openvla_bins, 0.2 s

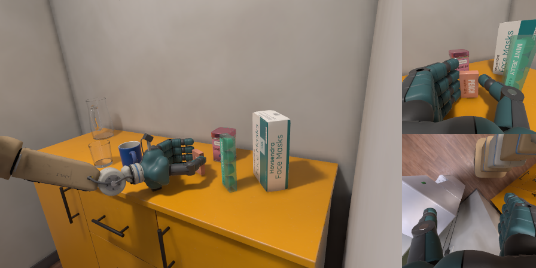R -101 99 -118, 8 95 32, -21 -29 93, 156, tips 0 -96 181, 43 93 184, 14 93 184, -14 93 184, -43 93 184. L -27 78 802, 85 -20 48, 52 24 -82, 45, tips 0 37 179, 43 -34 183, 14 -34 183, -14 -34 183, -43 -34 183. Camera 396, -8 -95 -32

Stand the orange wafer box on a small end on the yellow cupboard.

128 128 128 128 128 128 255 128 128 128 128 128 128 128 128 128 128 128 128 128 128 128 128 131 130 128 128 128 49 128 128 128 128 128 128 128 128 128 128 128 128 128 128 128
